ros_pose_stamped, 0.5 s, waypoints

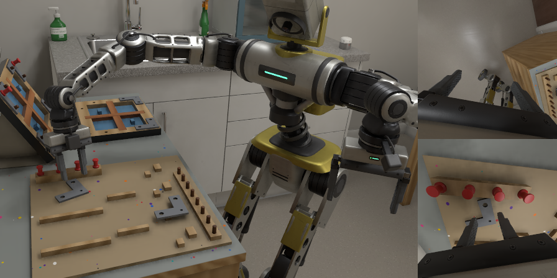R 559 -316 54, 3 20 -98, -99 15 0, 45. L 330 370 204, 0 0 -100, 42 -91 0, 110. Base. Camera 1069 597 671, -68 -58 -45, -67 74 6
right_pose: {position: {x: 0.5586, y: -0.3163, z: 0.0539}, orientation: {x: -0.650, y: 0.753, z: 0.068, w: 0.078}}
right_gripper: {position: 0.0447}
left_pose: {position: {x: 0.3296, y: 0.3695, z: 0.2039}, orientation: {x: -0.976, y: -0.217, z: 0.000, w: 0.000}}
left_gripper: {position: 0.1100}
base: {forward: 0.0000, left: 0.0000, turn_left: 0.000}

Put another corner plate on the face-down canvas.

right_pose: {position: {x: 0.5576, y: -0.3174, z: 0.0240}, orientation: {x: -0.653, y: 0.750, z: 0.068, w: 0.077}}
left_pose: {position: {x: 0.3295, y: 0.3694, z: 0.2039}, orientation: {x: -0.976, y: -0.217, z: 0.001, w: 0.000}}
base: {forward: -0.0001, left: 0.0000, turn_left: 0.000}
